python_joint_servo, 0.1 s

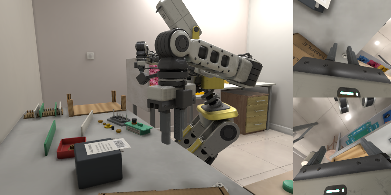R joints 100 52 -76 129 -71 103 -99, 309 -171 915, 0 0 -100, 0 100 0, 110. L joints 112 106 -94 77 -100 105 -81, 225 671 852, 0 0 -100, -77 -63 0, 31. Torso joints 260. Base. Camera 284 1124 1022, 0 -99 -17, -100 1 -2
right.servo_j([1.750, 0.904, -1.326, 2.260, -1.234, 1.791, -1.734])
right.gripper.move(0.110)
left.servo_j([1.957, 1.846, -1.647, 1.339, -1.742, 1.832, -1.411])
left.gripper.move(0.031)
torso.move(0.260)
base.move(0.000, 0.000, 0.000)

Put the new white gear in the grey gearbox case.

right.servo_j([1.749, 0.904, -1.327, 2.260, -1.235, 1.791, -1.735])
left.servo_j([1.869, 1.916, -1.552, 1.273, -1.761, 1.826, -1.554])
